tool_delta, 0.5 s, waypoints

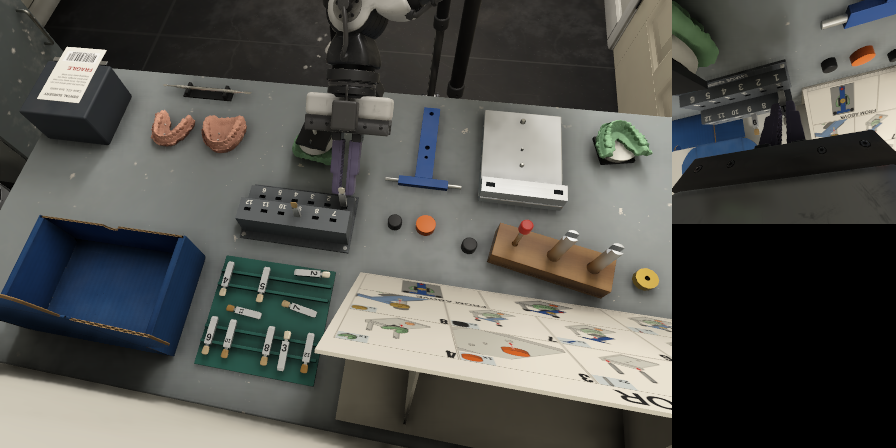R -37 547 313, -13 63 -77, 98 -2 -19, 8. Base. Camera 609, -8 90 42, 100 9 0

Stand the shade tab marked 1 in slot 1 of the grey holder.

R508500507500500500492
